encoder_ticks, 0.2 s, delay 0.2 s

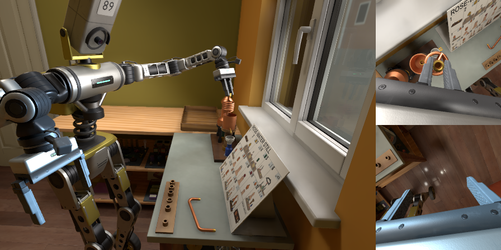R joints 137 102 -126 128 -96 94 -152, 324 -400 262, 20 0 -98, 0 -100 0, 110. L joints 93 64 -73 80 94 -85 -13, 541 381 357, 36 -22 -91, -50 -87 1, 20. Torso joints 466. Base. Camera 695 -657 579, -31 88 -36, 94 34 2
3607,3208,620,3501,959,3115,313,110,3102,2774,1217,2956,3118,1081,1898,20,466,0,0,2048

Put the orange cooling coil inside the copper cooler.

3606,3208,620,3501,959,3115,313,110,3094,2778,1229,2855,3114,1072,1809,1,466,0,0,2048
